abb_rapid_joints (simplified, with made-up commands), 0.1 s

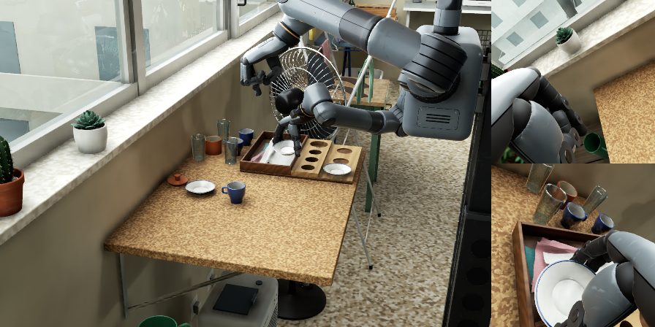R joints 9 23 -40 119 -14 -101 79, 489 -151 91, 3 2 -100, 79 -61 1, 80, tips 17 -2 124, 28 98 125, 6 90 124, -14 43 57. L joints 106 116 -84 122 -90 76 -134, 459 314 409, 1 0 -100, -96 -27 0, 0, tips 23 -44 81, 23 -47 124, 6 -44 75, -13 -40 67. Torso joints 791. Base. Camera 91 1618 794, 27 -88 -39, -96 -29 0
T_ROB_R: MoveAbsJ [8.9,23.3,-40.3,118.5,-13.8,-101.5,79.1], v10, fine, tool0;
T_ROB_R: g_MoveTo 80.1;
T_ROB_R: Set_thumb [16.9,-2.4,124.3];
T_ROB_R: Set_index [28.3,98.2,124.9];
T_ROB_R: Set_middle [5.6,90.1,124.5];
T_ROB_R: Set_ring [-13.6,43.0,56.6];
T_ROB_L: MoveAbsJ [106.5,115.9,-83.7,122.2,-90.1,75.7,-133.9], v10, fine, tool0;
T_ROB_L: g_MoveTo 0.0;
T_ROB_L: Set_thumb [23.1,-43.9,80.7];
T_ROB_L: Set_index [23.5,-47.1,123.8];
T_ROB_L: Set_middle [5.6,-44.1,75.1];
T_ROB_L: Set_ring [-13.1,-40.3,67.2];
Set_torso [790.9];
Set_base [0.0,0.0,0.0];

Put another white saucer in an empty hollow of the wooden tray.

T_ROB_R: MoveAbsJ [2.0,26.6,-39.5,125.2,-15.7,-102.8,81.7], v300, fine, tool0;
T_ROB_R: g_MoveTo 65.3;
T_ROB_R: Set_thumb [16.9,4.9,125.3];
T_ROB_R: Set_index [28.4,93.2,125.9];
T_ROB_R: Set_middle [5.6,88.9,124.4];
T_ROB_R: Set_ring [-13.5,43.1,56.6];
T_ROB_L: MoveAbsJ [106.5,115.9,-83.7,122.2,-90.1,75.7,-133.8], v10, fine, tool0;
T_ROB_L: Set_thumb [23.1,-44.1,80.8];
T_ROB_L: Set_index [23.5,-46.7,124.0];
T_ROB_L: Set_middle [5.6,-44.0,75.8];
T_ROB_L: Set_ring [-12.8,-39.8,68.0];
